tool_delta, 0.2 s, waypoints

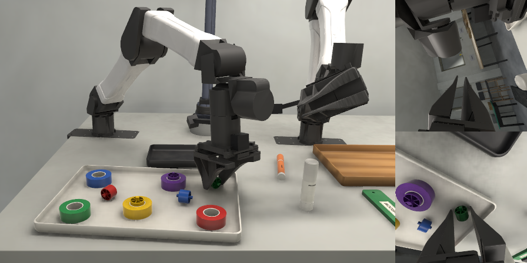R 39 335 695, 7 99 -11, 80 1 60, 38. L 188 160 625, -48 -6 -88, 42 86 -29, 15. Camera 1152, 1 31 95, 100 -2 0

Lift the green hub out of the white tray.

R500500500500500500485 L500500500500500500499
